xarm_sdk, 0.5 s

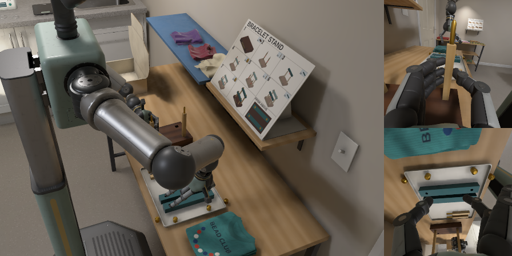R 374 -308 116, 0 27 -96, -100 1 1, 60, tips 0 -40 145, 23 102 130, 0 38 146, -23 103 129. L 340 112 113, 7 -100 1, -100 -7 2, 11, tips 0 16 145, 23 -13 146, 0 -13 146, -23 -13 146. Base. Camera -17 -1105 1113, 33 72 -61, 92 -39 3
right.set_servo_cartesian([373.7, -308.4, 116.1, 179.7, 15.9, -90.7])
right.set_gripper_position(406)
right.move_thumb(0.0, -40.0, 144.7)
right.move_index(23.0, 101.5, 130.2)
right.move_middle(0.0, 37.9, 146.4)
right.move_ring(-23.0, 102.6, 129.1)
left.set_servo_cartesian([339.9, 111.8, 112.7, 69.3, -89.0, 24.9])
left.set_gripper_position(73)
left.move_thumb(0.0, 15.6, 144.6)
left.move_index(23.0, -12.6, 146.3)
left.move_middle(0.0, -12.9, 146.3)
left.move_ring(-23.0, -13.2, 146.1)
base.move(0.0, 0.0, 0.0)

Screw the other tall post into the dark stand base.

right.set_servo_cartesian([373.8, -308.6, 116.3, 179.7, 15.9, -90.7])
right.set_gripper_position(408)
right.move_thumb(0.0, -39.6, 145.3)
right.move_index(23.0, 102.9, 128.8)
right.move_middle(0.0, 38.3, 146.5)
right.move_ring(-23.0, 102.5, 129.2)
left.set_servo_cartesian([339.7, 112.2, 112.0, 86.2, -88.8, 8.0])
left.set_gripper_position(139)
left.move_thumb(0.0, 21.6, 145.0)
left.move_index(23.0, -19.0, 146.6)
left.move_middle(0.0, -19.5, 146.6)
left.move_ring(-23.0, -20.0, 146.5)
